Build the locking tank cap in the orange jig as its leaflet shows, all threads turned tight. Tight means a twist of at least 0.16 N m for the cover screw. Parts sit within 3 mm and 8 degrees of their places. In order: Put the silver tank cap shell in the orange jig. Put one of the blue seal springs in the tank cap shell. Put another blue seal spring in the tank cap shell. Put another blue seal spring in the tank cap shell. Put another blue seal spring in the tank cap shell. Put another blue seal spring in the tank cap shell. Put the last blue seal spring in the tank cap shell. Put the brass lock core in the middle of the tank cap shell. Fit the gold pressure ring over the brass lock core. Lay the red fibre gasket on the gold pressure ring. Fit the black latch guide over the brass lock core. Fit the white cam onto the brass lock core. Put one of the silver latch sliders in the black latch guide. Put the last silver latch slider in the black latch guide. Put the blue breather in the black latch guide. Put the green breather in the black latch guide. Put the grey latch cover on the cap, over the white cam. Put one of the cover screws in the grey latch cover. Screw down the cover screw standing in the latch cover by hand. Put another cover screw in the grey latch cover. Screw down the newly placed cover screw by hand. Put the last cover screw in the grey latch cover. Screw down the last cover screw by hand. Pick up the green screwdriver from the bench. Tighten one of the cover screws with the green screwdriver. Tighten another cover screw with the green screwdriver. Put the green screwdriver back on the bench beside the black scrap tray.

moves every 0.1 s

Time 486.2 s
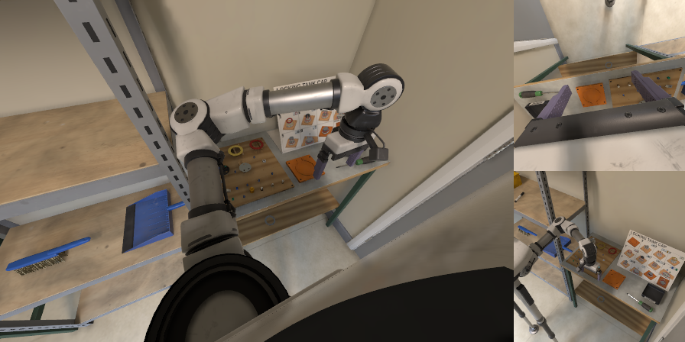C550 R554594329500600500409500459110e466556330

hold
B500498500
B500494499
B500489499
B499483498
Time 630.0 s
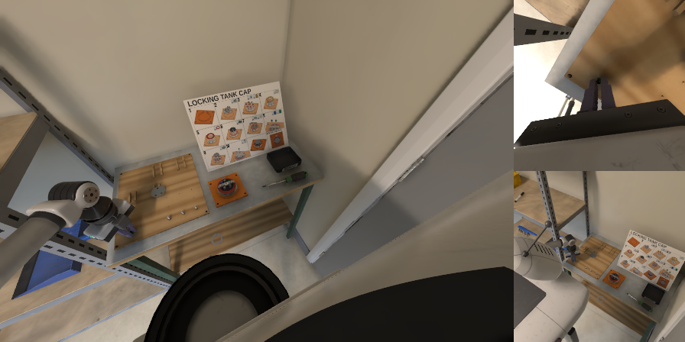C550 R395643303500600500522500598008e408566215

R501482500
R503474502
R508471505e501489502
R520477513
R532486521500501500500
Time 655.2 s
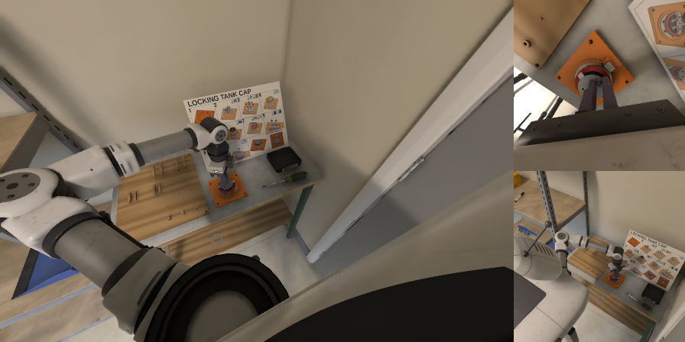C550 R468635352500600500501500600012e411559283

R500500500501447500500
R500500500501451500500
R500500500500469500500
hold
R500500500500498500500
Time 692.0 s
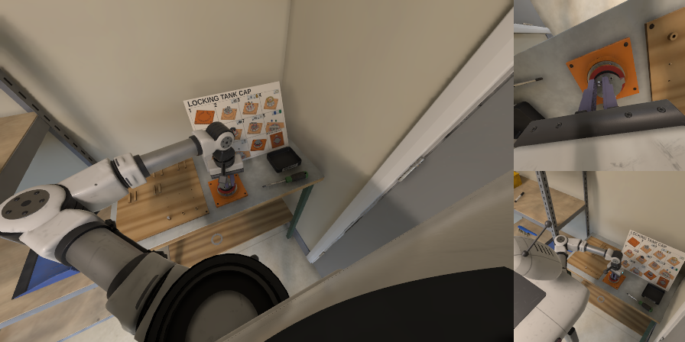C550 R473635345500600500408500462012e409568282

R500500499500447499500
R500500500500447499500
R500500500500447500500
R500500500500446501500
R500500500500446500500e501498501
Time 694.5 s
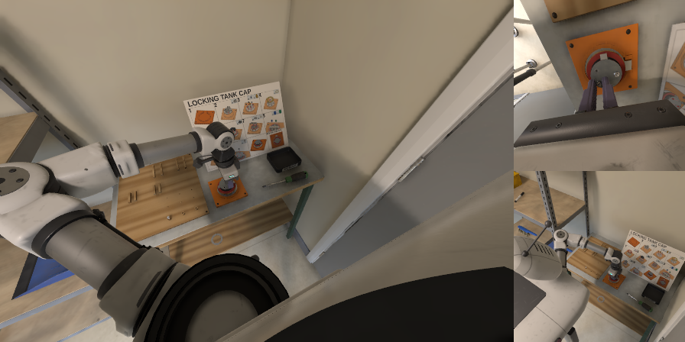C550 R473635345500600500454500589012e412555282

hold
R500500500500500500488
hold
hold
hold
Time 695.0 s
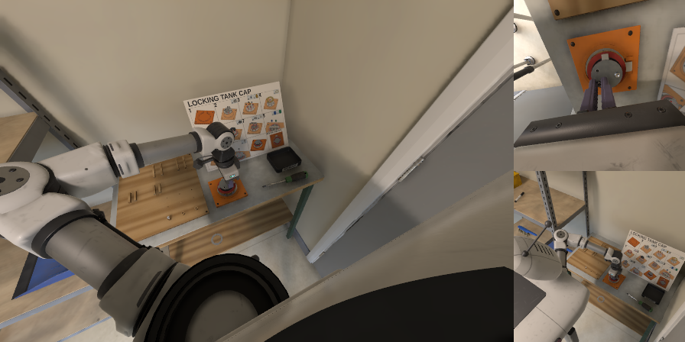C550 R473635345500600500453500588008e412554282

hold
hold
R500500500500522500500
R500500500500544500500
R500500500500552500500
R500500500500553500500
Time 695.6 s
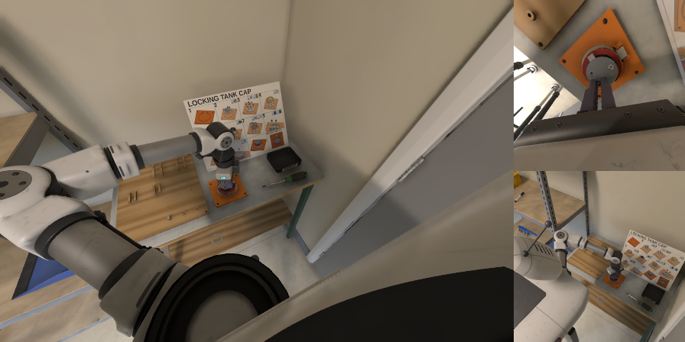C550 R473635345500600500511500599008e411556282

R500500500500553500500e498510500
R500500500500553500500
R500500500500553500500
R500500500500553500500
R500500500500553500500
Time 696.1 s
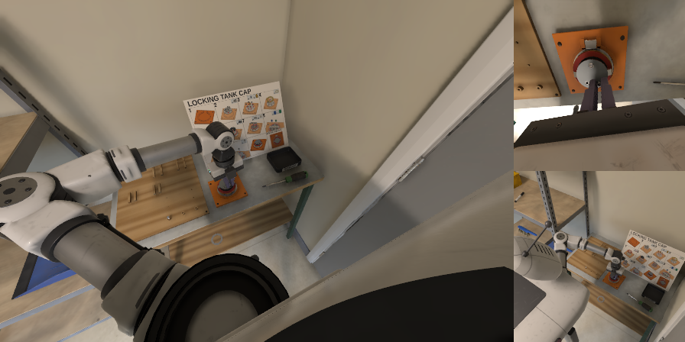C550 R473634345500600500589500546008e410560282

R500500500500553500500
R500500501500554500500
R500500501500554500500
R500500500501553500500
R500500500501553500500
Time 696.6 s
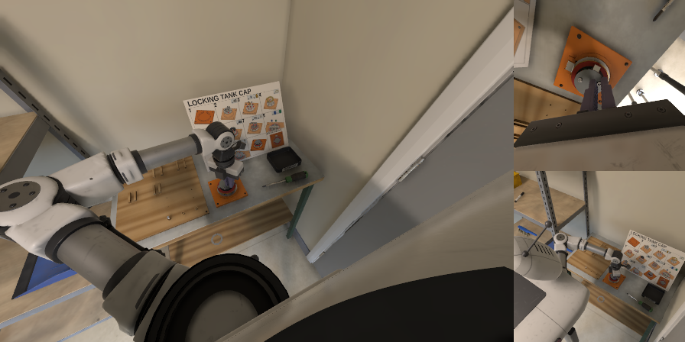C550 R473634345500600500587500451008e410563282

R500500500500553500500
R500500500500553500500e499508500
R500500500500553500500
R500500500500553500500
R500500500500553500500
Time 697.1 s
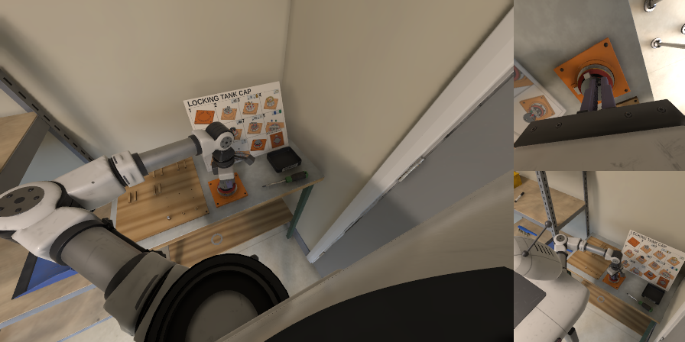C550 R473635345500600500508500400008e410566282

R500500500500553500500
R500500500500553500500
R500500500500553500500
R500500500500553500500
R500500500500553500500
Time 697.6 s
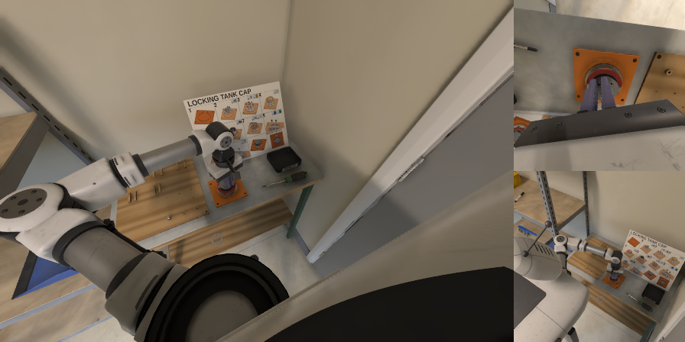C550 R473635345500600500421500438008e409567282

R500500499500553500500
R500500499500554500500
R500500500500554500500
R500500500500553500500
R500500500501553500500
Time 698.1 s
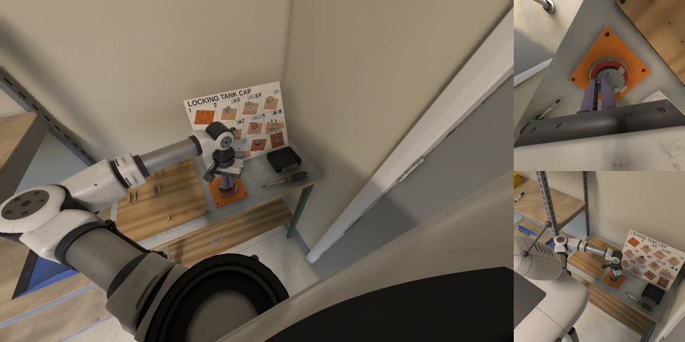C550 R473635345500600500405500532008e409569282

R500500500501549500510e500506500
R500500500500531500504
R500500500500512500500
hold
hold
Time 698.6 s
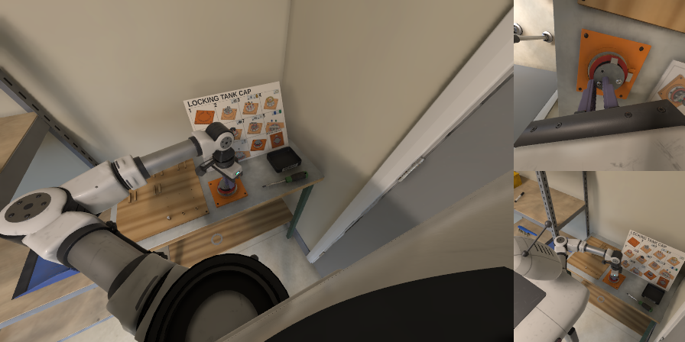C550 R473635345500600500424500565012e409570282

hold
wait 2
R500500500500478500500
R500500500500456500500
R500500500500448500500
R500500500500447500500
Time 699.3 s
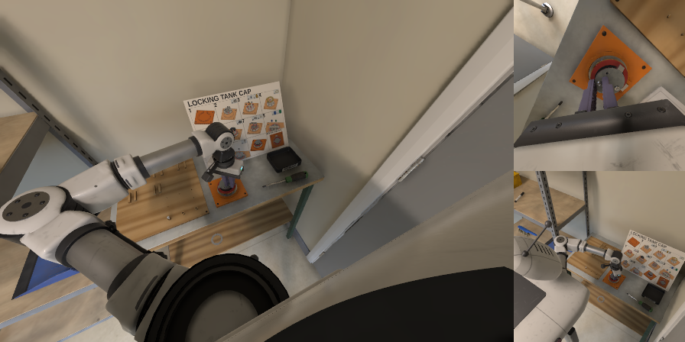C550 R473635345500600500402500519012e409569282

R500500500500447500500
R500500500500447500500
R500500500500447499500
R500500500500447499500e500499499
R500500500499447500500
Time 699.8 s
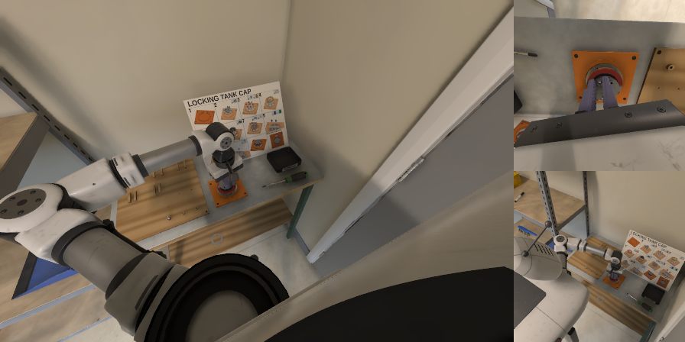C550 R473634345500600500429501429012e409567281

R500499500499447500500
R500499500500446500500e500498500
R500500500500446500500
R500501500500447500500
R500500500500447500500
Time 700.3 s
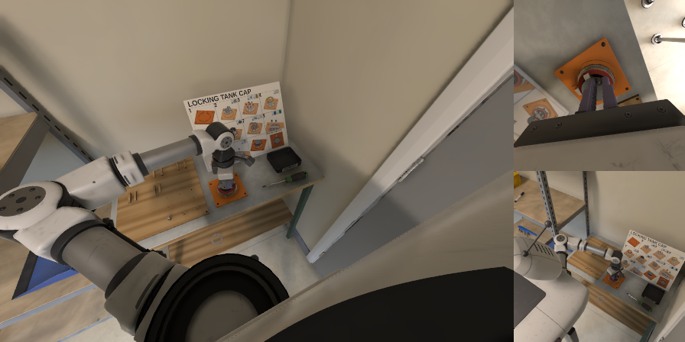C550 R473635345500600500520500402012e410566282

R500499500500447500500
R500500500500447500500
R500500500500447500500e500497499
R500500500500447500500
R500500500500447500500
